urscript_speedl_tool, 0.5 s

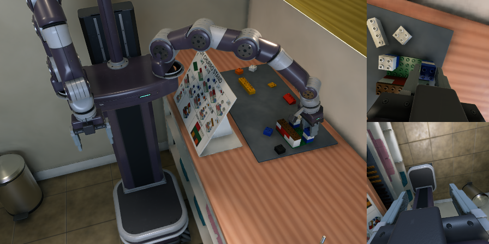R -342 751 765, 0 100 0, -96 0 -27, 94. L 456 902 940, 21 98 7, 33 -1 -94, 36. Base. Camera 975, -4 66 75, 100 6 0

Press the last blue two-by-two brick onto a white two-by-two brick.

speedl(in_tool([0.000, 0.000, 0.000, 0.00, 0.00, 0.00]), a=5) # right
rq_move(0) # right
speedl(in_tool([-0.002, -0.010, -0.057, 0.01, -0.01, -0.07]), a=5) # left
rq_move(144) # left
set_base([0.000, 0.000, 0.000])
